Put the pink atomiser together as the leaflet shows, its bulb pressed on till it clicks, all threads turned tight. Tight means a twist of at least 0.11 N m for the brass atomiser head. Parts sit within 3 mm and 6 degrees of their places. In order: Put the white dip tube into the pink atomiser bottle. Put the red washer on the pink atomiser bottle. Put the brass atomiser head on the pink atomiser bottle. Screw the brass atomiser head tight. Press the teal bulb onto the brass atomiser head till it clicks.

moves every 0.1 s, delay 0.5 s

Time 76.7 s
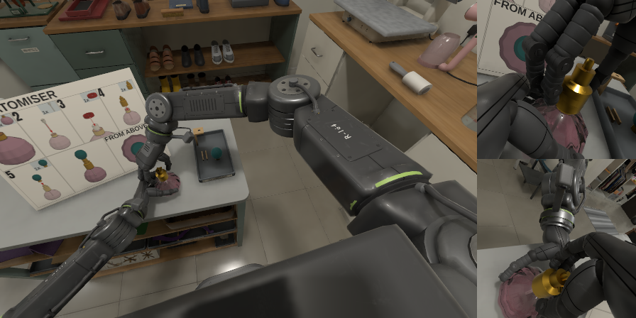C555 R444620321500600500441501419040t512513604i520566606m505566605r492534555l482533550e527561324 L445634322570547553560500420067t513502604i517425606m504420606r490422602l476426592e394604215

R501499500501502500500t500503500i500496499m500497500 L501500499500499500500
R501499500501504500500t500505500i500494499m500495500
R502499500500506500500i500495500 L501500499500498500500
R502500499500507500500t500504500i500496500m500495500e504497503 L501500499500497500500
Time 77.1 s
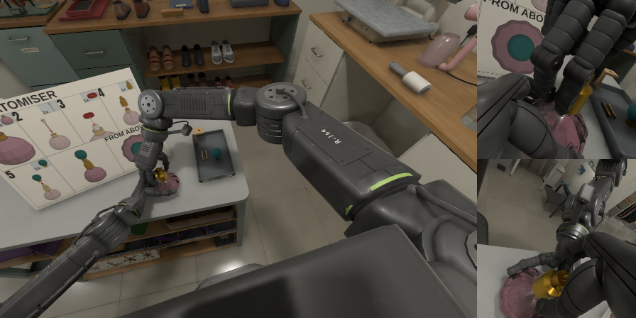C555 R444620321500600500456499410040t512513604i520566606m505566605r492534555l482533550e521563321 L445634322573547549555500417067t513502604i517425606m503420606r490422602l476426592e390600216

R501500499500511500500t500504500i500496500m500496500 L501500499500496500500
R501500500500518500500i500495500m500496500 L501500499500493500500t498475500i500513500l501500500
R501499500500534500500t500501500m500495500 L502500499500488500500e517517492
R501499500500548500500t500499500i500501500 L502499499500482500500
R502499499500555500500t501500500i500499500m501500500e529468511 L502499499501480500500
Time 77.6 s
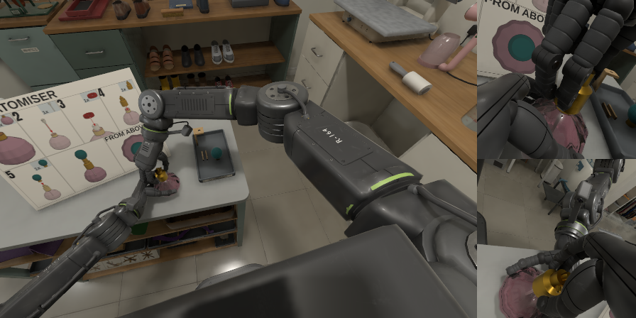C555 R444620321500600500452500412032t512517604i520561605m505562605r492534555l482533550e522563322 L445634322573547550556500417067t513502604i517425606m504420606r490422602l476426592e391601216

R502499499500556501500t501510498i499495499m500498499r500500499l501500499 L502499499501480500500
R502499498500552502500t502519495i499490497m500493497r500500497l501500498 L501500499501481500500e535524492
R502498498500547502500t503524492i499487496m499489495e493452496 L501500499500482500500
R502498497499542501500l500500498e497481498 L502500499500484501500
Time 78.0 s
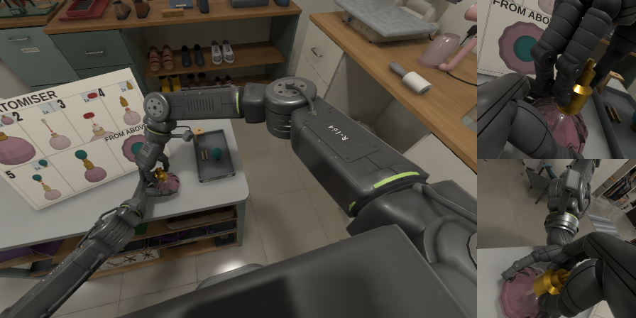C555 R444620321501600501435501424026t512519604i520557605m505557605r492534555l482533550e527562324 L445634322569547555562500422067t513502604i518425606m504420606r490422602l476425592e394604214

R502499497499544501500t504522493i498487496r499500498l500500498 L502500499500483501500
R501498499500552501500m500490496r499500498 L502500500500481500500
R500498500501560501500t506521493m500489496r500500498l501500498 L503500500500478500500
R500498500501565501500r500500498e474520494 L502500500500477500500t501475500m499507499
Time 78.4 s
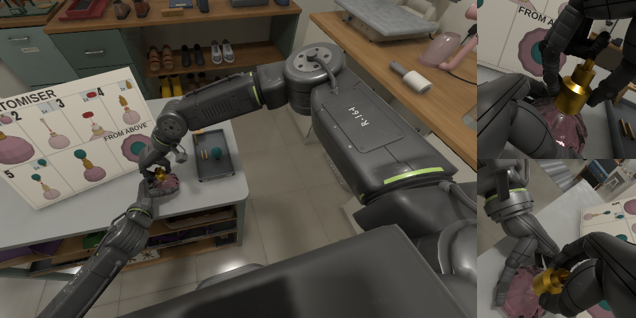C555 R443620321502600501402502480024t512520604i520557605m505556605r492534554l482533549e533547326 L444633322555547569578500438067t513502604i518425606m504420606r490422602l476425592e404612210

R500498499501559501500e468512491 L502500500500479500500
R500498499502539501500t505522493m500490496r500500498l500500498 L502500500500486500500
hold
R500498499501506500500
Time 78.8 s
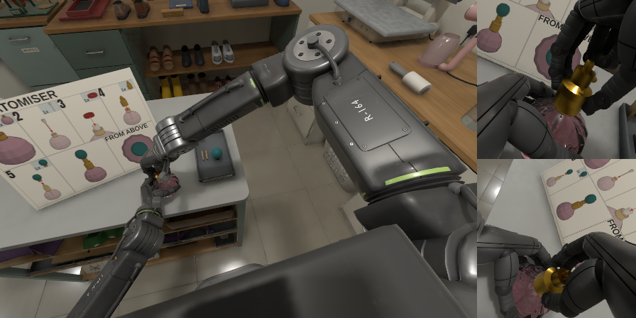C555 R444620321502600500405502532022t510522604i521556605m505556604r492534552l482533547e533544326 L444633322540547579589500454067t512502604i518426606m504420606r490422602l476425592e416619209

hold
Rt506522493r500501499l500501499
Rt505519494i498489497m500492497
R501498499500499500500t502508498i499495499m500496499
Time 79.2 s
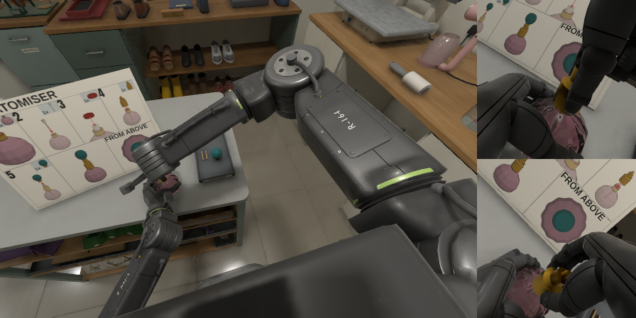C555 R444621321500600500445500584022t511521604i520556605m505555604r492534550l483533545e525550324 L443634322521547586597500477066t513502604i518425606m503420605r490422602l476425592e430624210

R501498499500496500500t500499500i500501500m500501500r500499501l500499501 L503500500501501500500
R501498499500494500500t500499500i500501500m500501500r500499501 L503500500501502500500
R501498499500492499500t500499500i500502500m500502500 L502499500500503501500
R501498499500485500500t500498500i500502500m500502500e509496503 L502499500500505501500
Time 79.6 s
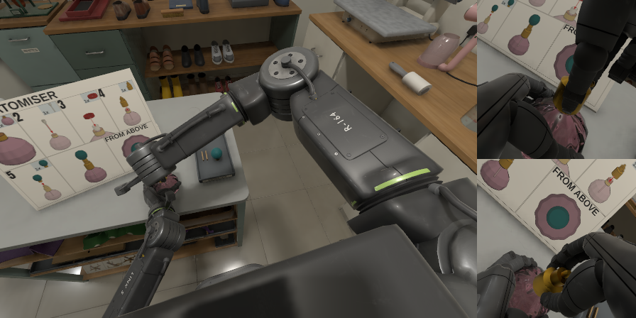C555 R444621321500600500449499586022t511521604i520556605m505555604r492534549l482533544e523550324 L443634322519547586598500478066t513502604i518425606m503420605r490421602l476425592e431624210

R501499500500476500500t500496500i500504500m500504500 L501499500500507500500
R501499500500463500500t501492500i500507500m500508500r500500503l500500501e521491506 L501499500500511500500
R501500500500451500500t502495500l500501503 L500499500500515500500
R502499500500446500500m500504500r500499503l500500503 L500499500500517500500
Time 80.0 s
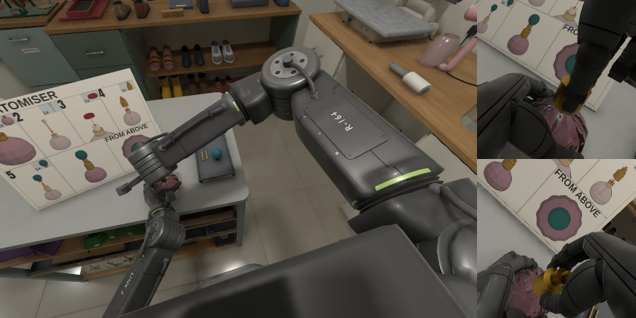C555 R444621321500600500446499584025t511519604i520558605m505557605r492533549l482533544e524550324 L443634322520547586597500478066t513502604i518425606m503420605r490421602l476425592e431624210

R502499500499447500500r499501504e514489502 L500499499500517500500e464487500
R501498500499450501500 L500499499500516500500
R499497501500453502500r500501503l500500501 L500499499500515500500
R499497501500455502500l500500501 L500499500500515500500
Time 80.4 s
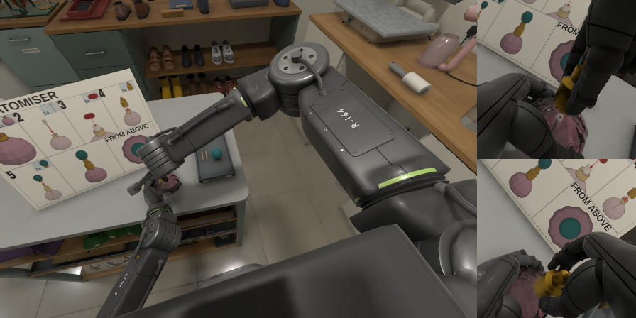C555 R444621321500600500426500568033t511516604i520562605m505561605r492533549l482533544e528548325 L444634322526547584595500470066t513502604i518425606m503420605r490421602l476425592e426623210

R500499500499453501500r500500501l501500501 L500499500500515500500
R501499499499446501500l501500501e491548496 L500499500500517500500
R501500499499441501500l500500501 L500499500500518500500
R501499498499437501500l500500501e459527485 L499499500500519500500
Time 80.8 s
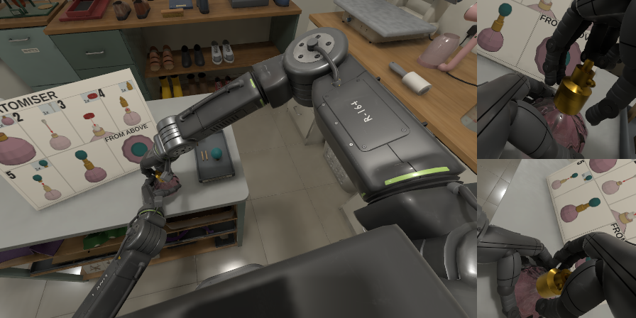C555 R444621321502600500401502512040t512513604i520566605m505565605r492534554l482533547e533544326 L444634322542547577588500452066t513502604i518425606m503420605r490422602l476425592e415618209

R501499497499446501500l500500501 L499499499500516500500
R501499497499465501500 L499499499500511500500
R501499498
L501499499
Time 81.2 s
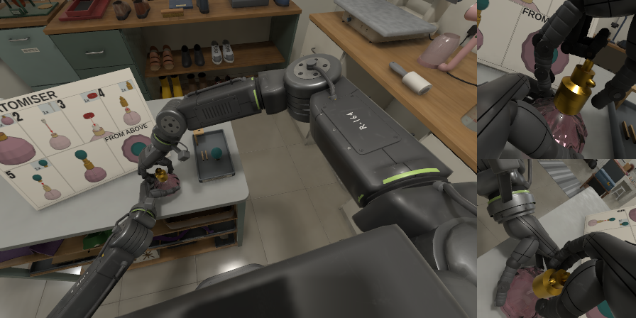C555 R444620321502600501410502457040t512513604i520566605m505565605r492534555l482533549e534556327 L445634322556547568578500437066t513502604i518425606m503420605r490421602l476425592e405613210

hold
hold
R501499500500502500500t500502500i500497500m500498500 L501499499501499500500
R501499500500505500500t500505500i500495500m500495500 L501499499501498500500
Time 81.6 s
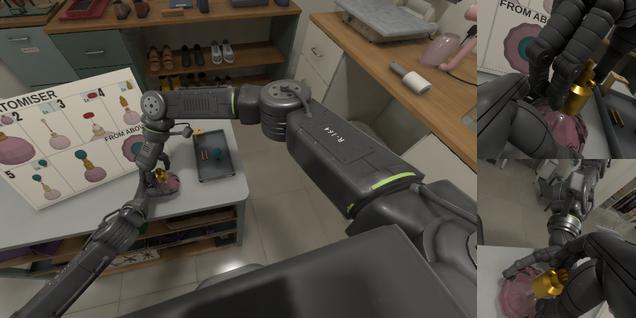C555 R444620321500600500452500412040t513513604i520566605m505565605r492534556l482533550e522563322 L445634322568547557564500424066t513502604i518425606m503420605r490421602l476425592e396605213

R501499500500506500500i500495500 Li499513500m501508500
R501499499500508500500t500504500i500494500m500495500 L501499499500498501500
R501499499500511500500t500504500i500494500m500495500 L501499499500496501500
R502500499500518500500i500494500m500495500e516496506 L501499499500494500500
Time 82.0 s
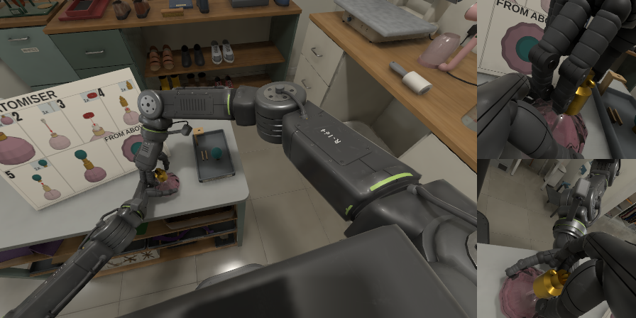C555 R444620321500600500456500410040t513513604i520566605m505565605r492534556l482533550e521563321 L445634322569547556563500422066t513502604i518425606m503420605r490421602l476425592e395604214

R502500500501532500500t500503500i500494500m500495500 L502499499500490500500e516513496
R502500500501545500500t500499500i499498500m500499500 L502499499500486500500
R502499500500554500500t501509498i499495498m500496498r500500499e530470511 L503499499500483500500
R502499499500556501500t502518496i498491497m500493497r500500497l500500498 L502499498500482500500
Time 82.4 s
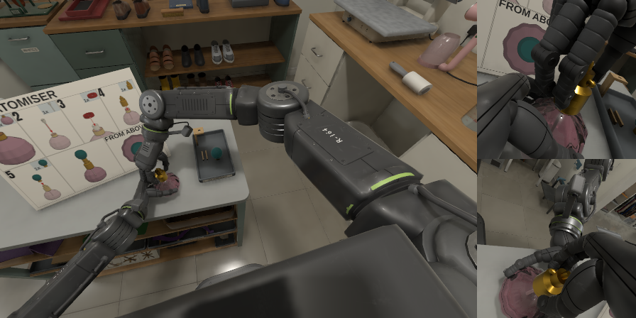C555 R444620321500600500450500413031t513517604i520560605m505561605r492534556l482533550e522563322 L445634322567547557564500424066t513502604i518425606m503420605r490421602l476425592e396605213

R501499499500553502500t502523493i498487496m500490496l501500498 L501499498500482500500
R501498498499548502500e495453497 L501499498501484500500
R502499497499545501500t502523493i498486496m499489496r500500498l501501498e500483499 L501499498501485500500
R501499497499549501500r500500498 L502499498500484500500
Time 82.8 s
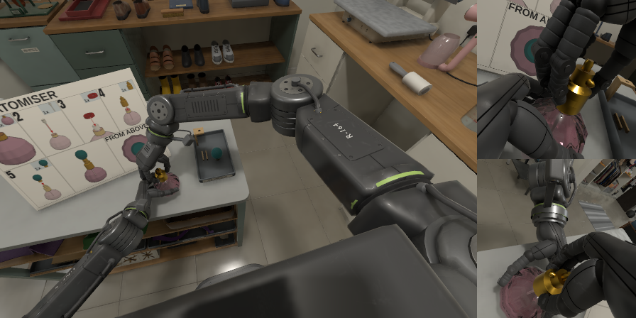C555 R444620321501600501425502434025t512519604i521557606m505557606r491534556l482533550e530560325 L445634322561547563572500431066t513502604i518425606m503420605r490421602l476425592e401609211

R501498499500555501500r500500498l500500498 L502499499500482501500e535515502
R500498500501560502500r500500498l500500498 L502500499500481500500
R500498500501561502500e474519494 L502500500500481500500
R500498500501561501500t505522493r500500498l500500498e464506489 L502500500500481500500
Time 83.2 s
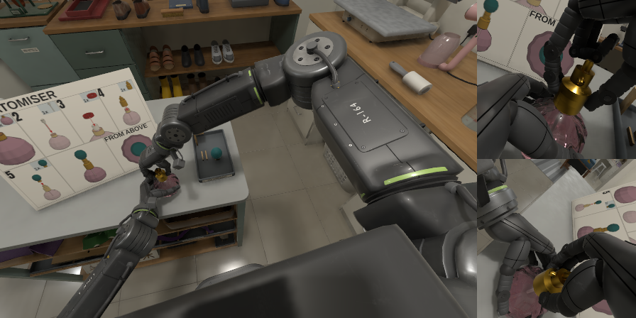C555 R444620321501600502400501491022t512521604i521556605m505555605r492534553l482533548e533544326 L444634322547547575585500447066t513502604i518425606m503420605r490421602l476425592e411617209

R500498500501557500500 L502499499500482500500
R500498499501540500500 L502499499500487500500
Ri497487496r500501498l500501499
hold
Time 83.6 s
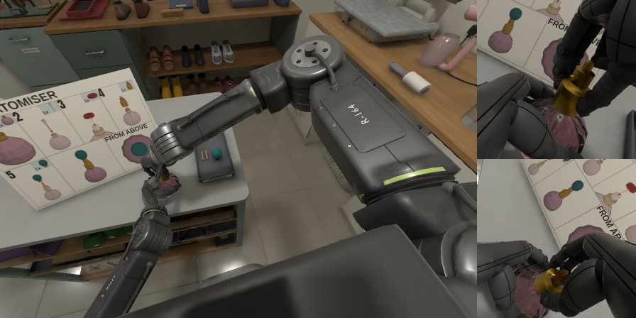C555 R444621321501600499413502550021t511521604i521555605m504555605r492534551l482533546e532548326 L444634322531547582593500464066t512502604i518425606m503420605r490421602l476425592e423622209

R502498500501502499500
hold
Rm500490496r500501500
R500499499500499500500t502511497i499494498m500495498 L502500499500501501500
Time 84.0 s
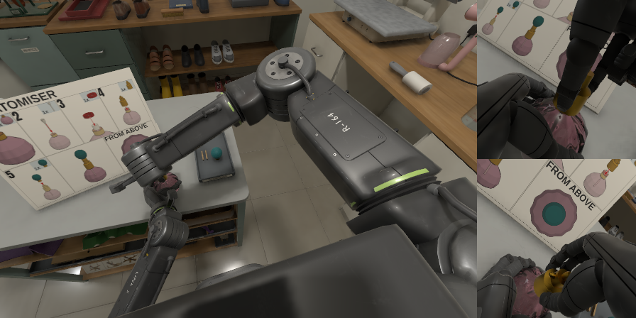C555 R444620321500600499461500592021t511521604i521555605m504555605r492534549l482533544e521550323 L443633322514547587599500484066t513502604i518425606m503420605r490421602l476425592e435625211

R500499499500497500500t499500500i500501500m500501500r500499500e500497500
R501498499500495500500t500499500r500499500e503493501 L501500499500502501500
R501498499500493500500t500499500i500502500m500502500 L501500499500503500500
R501499499500487500500t501499500i500502500m500502500 L501499499500505500500
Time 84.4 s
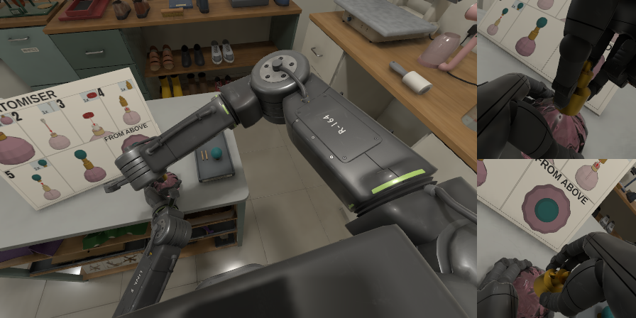C555 R444620321500600500467500594022t512521604i521555606m504555605r492535548l482534543e519550322 L443633322512547587599500486066t513502604i518425606m503420605r490422602l476425592e436626211

R501499499500478500500t501497500i500503500m500503500 L500499500501508500500
R501500500500464500500t501492500i500509500m500509500r500500502l500499502e523491508 L500499500501512500500
R501500500500451500500t501493500i499508500m501507500r500501504l500499504 L500499500500517500500
R502500499499440500500t501497500r500500505 L500499500500520500500
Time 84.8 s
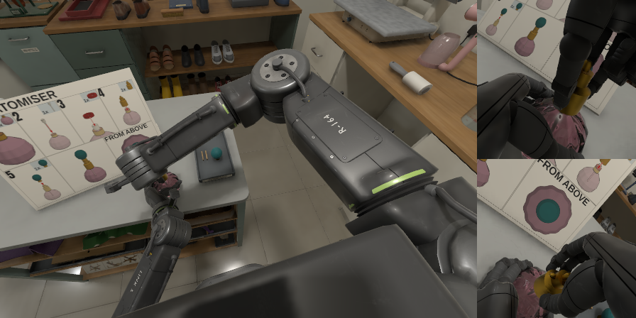C555 R444620321500600500464500593025t511519605i521556606m504556605r492534548l482534543e520550322 L443634322513547587599500485066t513502604i518425606m503420605r490422602l476425592e436626211

R502500499499435500500r500500503 L500499500500522500500e452482499
R502498499499438501500l500500501e511480501 L499499500500521501500
R500496501500447502500r500500502l500500501e509497502 L499499499500519500500
R498496502500454503500l500500501e511521504 L499499499500517500500
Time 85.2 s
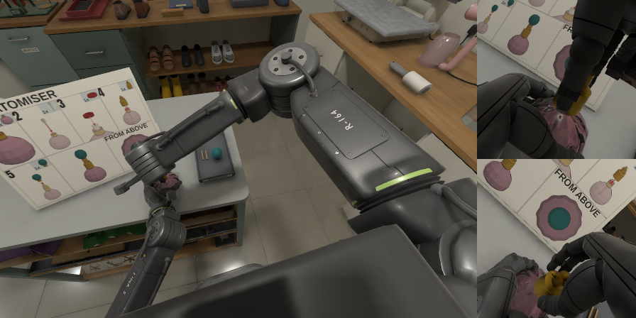C555 R443620321500600500443500582032t512516605i521560606m504560605r492534548l482534543e524548324 L444633322521547586597500477066t513502604i518425606m503420605r490422602l476425592e431624210

R499498502500453502500l500500501e510542504 L500499499500517500500
R501499500499447501500r500500502l501499502 L500499500500519500500
R501499499499440501500 L500499500500521500500
R501499498498435501500l500500501 L499499500500522500500
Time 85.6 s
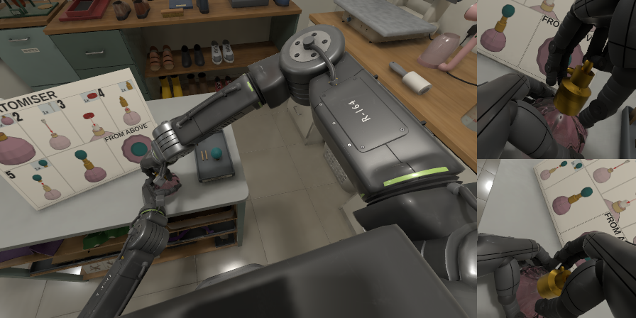C555 R444621320503600500403503523041t513512605i520566606m505565605r492534552l482533547e531542326 L444634323540547578589500454066t513502604i518425606m503420605r490422602l476425592e417619209

R501499497498443502500l500500501 L499499499500519500500
R501499497498463501500 L499499499500512500500
hold
hold
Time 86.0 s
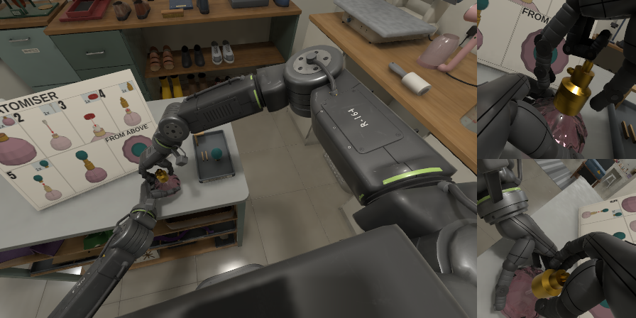C555 R444621321502600502406502467041t513513605i520566606m505565605r492534554l482533548e534553327 L445634322556547568577500437066t513502604i518425606m503420605r490422602l476425592e405613210

R502499499501499500500 L501499499
hold
hold
R501499499500503500500t500502500i500497500m500498500
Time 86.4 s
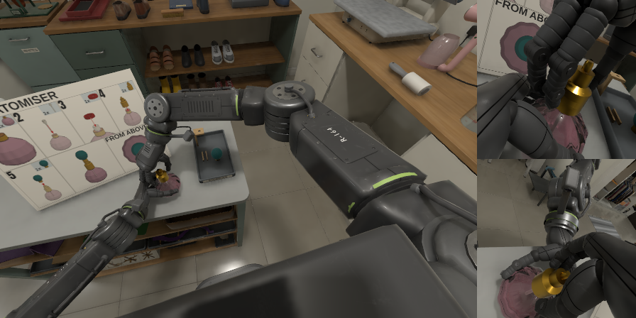C555 R444621321500600500445500416040t513513605i520566606m505565605r492534556l482533550e525564323 L445634322569547554562500421066t513502604i518425606m504420605r490422602l476425592e395604214

R501499499500505500500t500505500i500495500m500495500 L501499499501499500500
R502499499500506500500t500505500i500494500e505496503 L501499499501498500500
R502499499501507500500t500505500i500494500m500495500 L501499499500497500500
R502499499500511500500t500504500i500494500m500495500 L501499499500496500500
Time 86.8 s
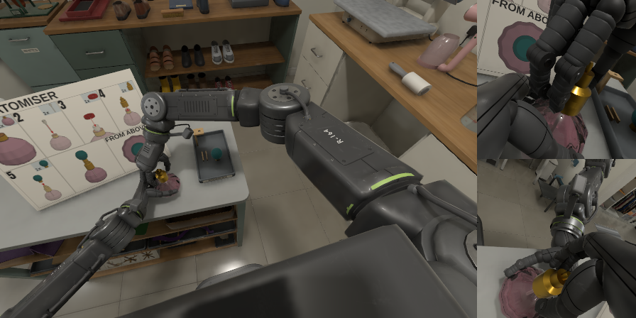C555 R444621321500600500449500414040t513513605i520566606m505565605r492534556l482532550e523564322 L445634322570547553561500420066t513502604i518425606m503420605r490422602l476425592e394604214

R501499499500518500500t500504500i500494500m500495500 L501499499500494500500
R502500500500534500500t500504500i500494500m500495500 L502499499500488500500
R502500500501550500500t500501500i500498500m500499500e530475510 L502499499500483501500
R502499499501554501500t501510498i499494498m500496498r500500499l500500499 L502499498500481501500e535525490
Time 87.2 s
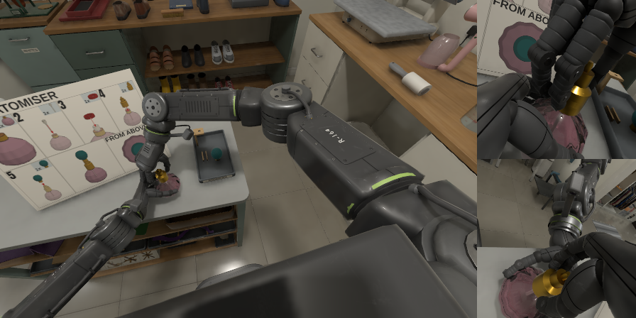C555 R444621321500600500445500416033t513516605i520562606m505561605r492534556l482532550e524564323 L445634322570547554561500421066t513502604i518425606m503420605r490422602l476425592e394604214

R502499499500550502500t502519494i498490496m500492496r500500497l501500498e510452504 L502499498500482501500
R501499498499545502500t503524492i498486495m500489495e496448498 L501500498501484500500
R501499498499543501500i498487496l501500498e494464497 L501499499501484500500
R501499497499543501500t503523492i498485495m500489496r500500498l500500498e498492499 L501499499501485500500
